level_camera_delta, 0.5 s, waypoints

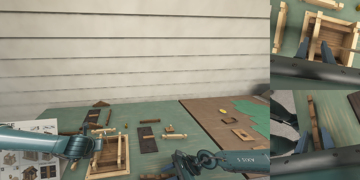R 145 569 172, -71 70 -3, -3 1 100, 32. L -207 500 270, -5 88 47, 99 0 11, 32. Base. Head -7 30. Camera 602, 0 50 87, 100 0 0

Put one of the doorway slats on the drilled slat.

R500513501500501499500 L500491500500500500500 B500500500
